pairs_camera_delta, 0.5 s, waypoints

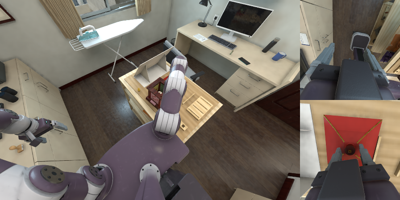R 255 -224 1016, 15 31 94, 81 51 -29, 56. L -506 180 530, 0 50 87, 79 -53 31, 94. Base. Head -38 60. Camera 851, 0 -50 -87

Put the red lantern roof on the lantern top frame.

R: position x=-1 y=+1 z=+2 grip=-35 | L: position x=+0 y=+0 z=+0 rotation rx=+0.0 ry=+0.1 rz=+0.0 | base forward=+0 left=+0 turn_left=+0.0 | head pan=+0.1 tilt=+0.0
